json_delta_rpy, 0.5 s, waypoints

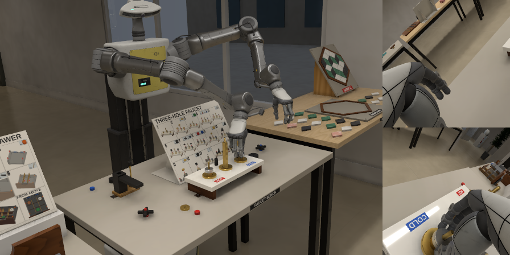R 656 61 96, 0 0 -100, 40 -92 0, 25, tips 15 27 134, 27 68 135, 8 68 135, -11 47 60. L 640 384 172, 0 0 -100, -97 26 0, 61, tips 12 -12 134, 25 -90 135, 7 -90 135, -11 -43 71. Base. Camera 1692 -1122 717, -72 63 -30, 67 74 -6

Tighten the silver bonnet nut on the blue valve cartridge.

{"right": {"position": {"x": 0.7, "y": 1.2, "z": -0.3}, "rotation": {"roll": -0.3, "pitch": -0.1, "yaw": -31.9}, "grip": 0.10, "thumb": {"thumb_x": 4.1, "thumb_y": 40.8, "thumb_z": -17.0}, "index": {"index_x": -4.2, "index_y": -19.8, "index_z": -7.9}, "middle": {"middle_x": -2.2, "middle_y": -19.1, "middle_z": -8.9}, "ring": {"ring_x": 0.0, "ring_y": 0.1, "ring_z": 0.0}}, "left": {"position": {"x": 0.3, "y": 0.1, "z": -0.3}, "thumb": {"thumb_x": 0.0, "thumb_y": 0.2, "thumb_z": 0.0}, "index": {"index_x": 0.0, "index_y": 0.8, "index_z": 0.2}, "middle": {"middle_x": -0.1, "middle_y": 0.5, "middle_z": 0.3}, "ring": {"ring_x": 0.0, "ring_y": 0.2, "ring_z": 0.4}}, "base": {"forward": 0.0, "left": -0.1, "turn_left": 0.0}}
